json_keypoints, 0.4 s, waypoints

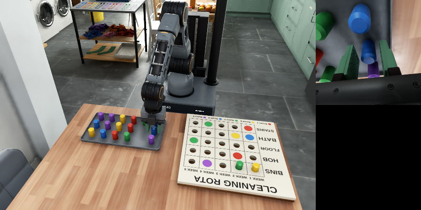R 449 -59 967, 0 0 -100, -3 100 0, 38. Base. Camera 1215 131 1665, -79 -18 -59, -21 98 -1
{"arm": {"points": [449.1, -58.6, 1087.2, 449.9, -87.7, 967.2, 448.1, -30.0, 967.1]}, "base": [0.0, 0.0, 0.000]}

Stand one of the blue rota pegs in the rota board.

{"arm": {"points": [448.8, -58.4, 1087.0, 449.1, -68.5, 967.0, 448.5, -48.6, 967.0]}}
